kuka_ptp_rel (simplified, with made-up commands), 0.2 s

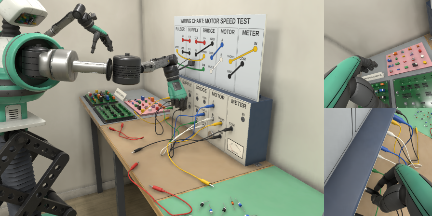R joints 89 49 -85 72 68 -95 144, 599 -374 117, 32 23 -92, -41 -84 -35, 0, tips 14 36 124, 16 57 124, 6 44 63, -10 43 56, -22 42 51. L joints 98 40 -62 108 65 -100 58, 512 113 353, 0 0 -100, -100 0 0, 96, tips 15 12 123, 21 -106 124, 4 -106 125, -13 -107 122, -28 -104 102. Torso joints 255. Base. Camera -320 -1164 510, 67 67 -31, 70 -71 -1

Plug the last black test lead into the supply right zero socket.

R: PTP_REL {A1 -0.28, A2 1.41, A3 0.17, A4 2.79, A5 0.05, A6 -0.45, A7 1.30}
R: GRIP(0.6)
L: PTP_REL {A1 0.01, A2 0.06, A3 0.04, A4 0.13, A5 0.04, A6 -0.04, A7 0.06}
